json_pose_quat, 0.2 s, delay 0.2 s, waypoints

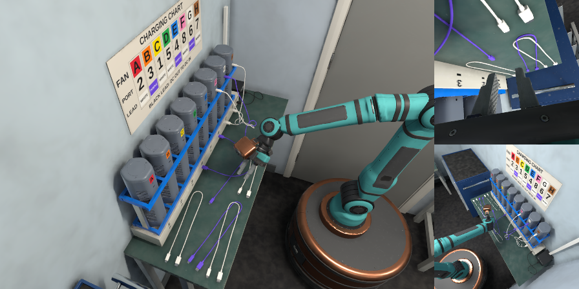R 547 317 882, 17 73 -66, -97 22 -1, 26. Camera 308 947 1833, 33 -57 -75, -87 -50 0
{"arm": {"position": [0.547, 0.317, 0.882], "rotation": [0.327, -0.569, 0.710, 0.255], "gripper": 0.026}}

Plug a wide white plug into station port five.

{"arm": {"position": [0.511, 0.304, 0.838], "rotation": [0.293, -0.680, 0.581, 0.339]}}
